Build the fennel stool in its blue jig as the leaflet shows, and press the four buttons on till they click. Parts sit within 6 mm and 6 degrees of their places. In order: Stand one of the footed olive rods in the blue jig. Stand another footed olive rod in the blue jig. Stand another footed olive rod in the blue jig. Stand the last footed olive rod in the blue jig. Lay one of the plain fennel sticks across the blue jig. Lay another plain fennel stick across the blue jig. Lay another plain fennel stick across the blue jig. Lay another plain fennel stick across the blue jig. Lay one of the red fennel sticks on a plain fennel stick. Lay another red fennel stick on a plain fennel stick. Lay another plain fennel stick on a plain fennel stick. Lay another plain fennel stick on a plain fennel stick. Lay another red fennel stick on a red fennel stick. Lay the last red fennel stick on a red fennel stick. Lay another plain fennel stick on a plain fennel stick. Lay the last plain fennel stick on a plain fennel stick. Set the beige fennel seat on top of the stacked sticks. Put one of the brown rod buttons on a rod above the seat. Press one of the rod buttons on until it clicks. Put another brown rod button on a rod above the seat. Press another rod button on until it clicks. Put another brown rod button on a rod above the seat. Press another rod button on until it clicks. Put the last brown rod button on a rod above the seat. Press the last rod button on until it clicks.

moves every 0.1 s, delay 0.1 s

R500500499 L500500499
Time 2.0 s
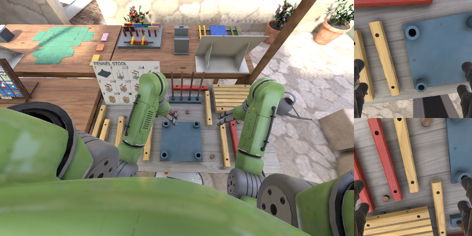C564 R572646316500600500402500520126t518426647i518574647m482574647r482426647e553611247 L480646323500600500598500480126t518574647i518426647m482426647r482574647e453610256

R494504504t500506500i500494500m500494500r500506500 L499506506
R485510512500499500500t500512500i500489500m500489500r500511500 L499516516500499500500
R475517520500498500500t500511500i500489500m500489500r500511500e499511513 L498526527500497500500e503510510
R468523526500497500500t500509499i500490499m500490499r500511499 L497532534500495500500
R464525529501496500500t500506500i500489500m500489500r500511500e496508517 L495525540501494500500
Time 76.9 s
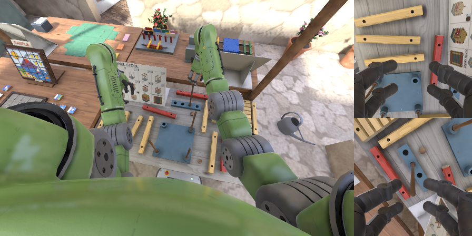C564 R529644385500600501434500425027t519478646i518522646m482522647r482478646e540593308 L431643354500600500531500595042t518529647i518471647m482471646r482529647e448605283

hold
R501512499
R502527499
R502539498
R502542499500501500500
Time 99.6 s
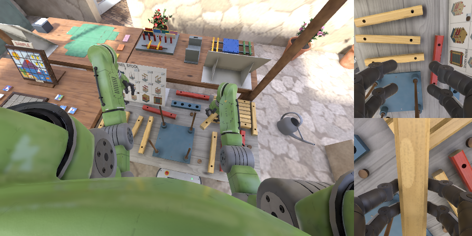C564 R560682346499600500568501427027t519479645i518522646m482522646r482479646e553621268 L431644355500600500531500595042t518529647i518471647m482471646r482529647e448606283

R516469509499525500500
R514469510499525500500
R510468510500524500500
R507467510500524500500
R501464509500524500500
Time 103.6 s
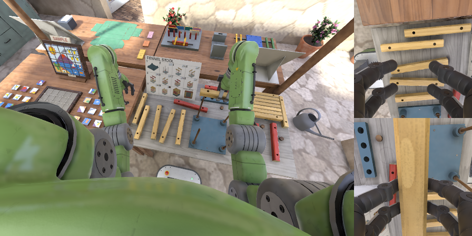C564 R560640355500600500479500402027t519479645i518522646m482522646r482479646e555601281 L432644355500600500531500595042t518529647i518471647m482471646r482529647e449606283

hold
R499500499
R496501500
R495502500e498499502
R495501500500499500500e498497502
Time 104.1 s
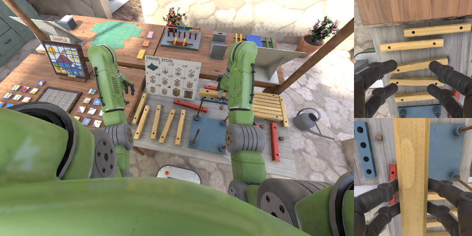C564 R559641355499600500479500402027t519479645i518522646m482522646r482479646e554601281 L431644355500600500531500595042t518529647i518471647m482471646r482529647e448606283

R496501500e498499502
R497502501e499501503
R498501501e499501502
Re500500501
R500499498
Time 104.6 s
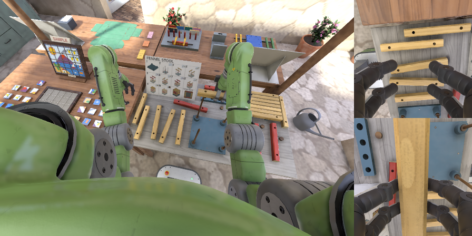C564 R557643356499600499480499402027t519479645i518522646m482522646r482479646e553601282 L431644355500600500531500595042t518529647i518471647m482471646r482529647e448607283

hold
R500500498
R500506499501499499500
R499513499
R500513499
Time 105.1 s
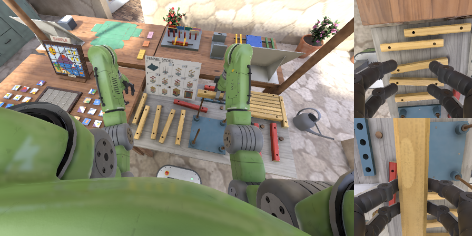C564 R557645356500600500481500402027t519479645i518522646m482522646r482479646e553602281 L431644355500600500531500595042t518529647i518471647m482471646r482529647e448607283

R500509498
R501506498
R500506498
R500504499
Ri500456474r500543476
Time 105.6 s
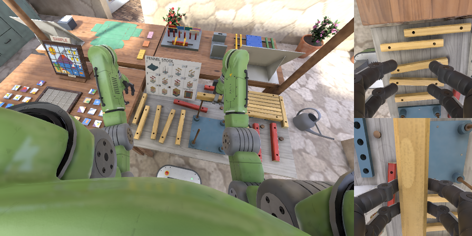C564 R557649356500600500481500402027t519479645i518522646m482522646r482479646e553606281 L431644355500600500531500595042t518529647i518471647m482471646r482529647e448607283

hold
hold
R501514498
R501531498
R500547498
R500553500
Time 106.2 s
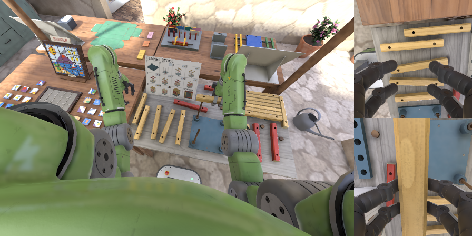C564 R557656356500600500481500402027t519479645i518522646m482522646r482479646e553610280 L431644355500600500531500595042t518529647i518471647m482471646r482529647e448607283

R500557499
R500557499
R500557499
R500556499
R500555499
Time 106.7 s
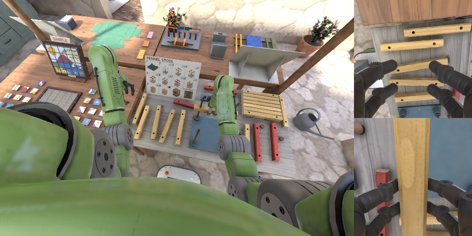C564 R557686356500600499481499402027t519479645i518522646m482522646r482479646e553622279 L431644355500600500531500595042t518529647i518471647m482471646r482529647e448607283

R500551499
R500539499
R501525499
R501511499
L500499498
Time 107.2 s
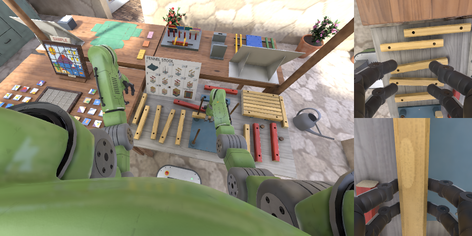C564 R556709356500600499481500402027t519479645i518522646m482522646r482479646e553626281 L431644355500600500531500595042t518529647i518471647m482471646r482529647e448607283

hold
R500499499
Rt500523489i500465482m500465483r500534483 L501501499500499500500
Rt500508497i500487496m500487496r500513496 L502512500501492500500
Rt500499500i500500501m500500501r500500501 L503523501502485500500e501518496
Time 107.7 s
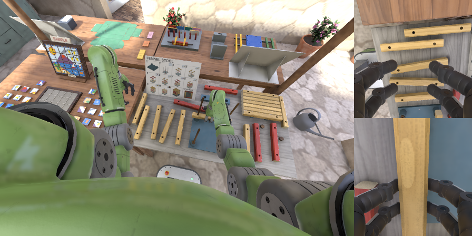C564 R556710356500600500481500402027t519479645i518522646m482522646r482479646e553626281 L431645355500600500530500595042t518529647i518471647m482471646r482529647e448607283

Rt500499500i500501500m500501500r500499500e500498502 L503531501503478499500e502525495
R500498498t500499500i500501500m500501500r500499500 L504532501503474499500
R500493499t500499499i500502499m500501499r500499499 L504532500504472500500
R501484499t500497500i500503500m500503500r500497500 L504530500504472501500
R501470498500503500500i500503500m500503500 L504529500504472501500
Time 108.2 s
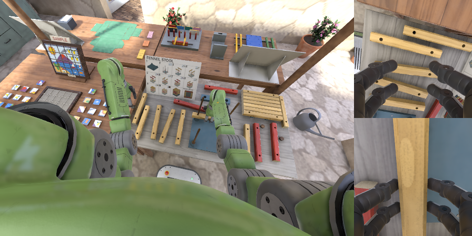C564 R556708356500600500481500402033t519476646i518525646m482525646r482476646e553625281 L433659356500600505491495600042t518529647i518471647m482471646r482529647e449619281

R502458495500507500500i500502500r500497500 L503527500504472501500
R506453488500513500500t500498501r500497500 L503527499503471501500
R510456478499519501500i500501500m500501500 L503526499503471502500
R516464468499524501500t500498500m500501500 L504527500503471502500
R523474462499526500500t500499500 L504527501503472502500
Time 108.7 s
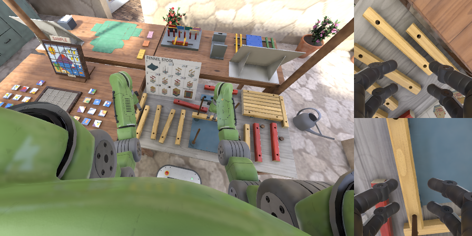C564 R559688351500600501464501407039t519472646i518528646m482528646r482472646e553624273 L434674356494599508444490582042t518529647i518471647m482471646r482529647e451630277

R528486461499527500500 L503528501503472503500
R533495463499527500500 L503530501503472503500
R536502467498527501500 L502533502502471503500
R536505470498527501500 L502533502502473503500
R537507472499528500500 L501530502502478502500
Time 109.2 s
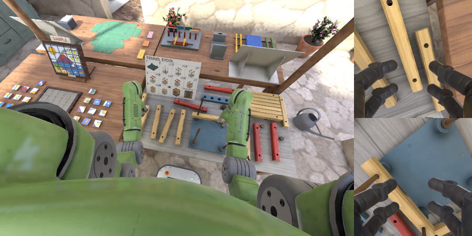C564 R572681335500600502428501430040t519471646i518528646m482528646r482472646e556627258 L435689358486599508414484548042t518529647i518471647m482471646r482529647e452635277

R538509472499527499500 L501524500502484501500
R538510472499527500500 L500513499501491501500
R539511472500527500500
R541511471500527499500
R542512470499526499500
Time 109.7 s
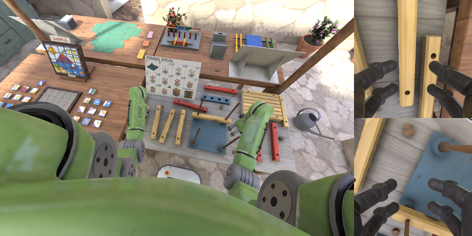C564 R593686319499600501403499477041t519471646i518528646m482528646r482472646e558630250 L436701358481598504404481520042t518529647i518471647m482471646r482529647e453637279

R542513470499524500500
R541514469500521500500
R538516465500515499500
R534517463500508499500
R531518461499503499500
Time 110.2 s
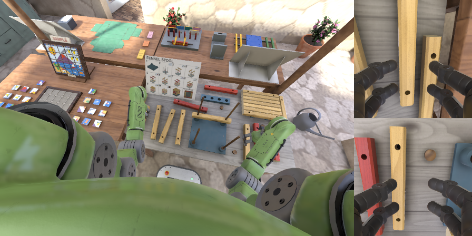C564 R615694303499600501402499517041t519471646i518528646m482528646r482472646e561632247 L435701358481598504404481520042t518529647i518471647m482471646r482529647e452637279

R528518461
R522515468
R516511477500500499500
R508506488
hold
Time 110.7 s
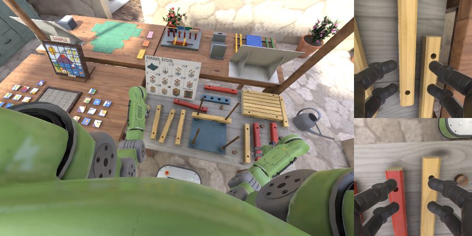C564 R628702286499600501402499520041t519471646i518528646m482528646r482472646e563634245 L435701358481598504404481520042t518529647i518471647m482471646r482529647e452637279

hold
hold
hold
hold
R499499499 L499500499
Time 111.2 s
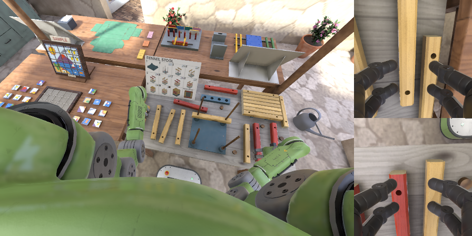C564 R629703285500600501402499520041t519471646i518528646m482528646r482472646e563634245 L435701358481598504404481520042t518529647i518471647m482471646r482529647e452637279

hold
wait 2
L499512499
L499525500
L500536500
L500538500
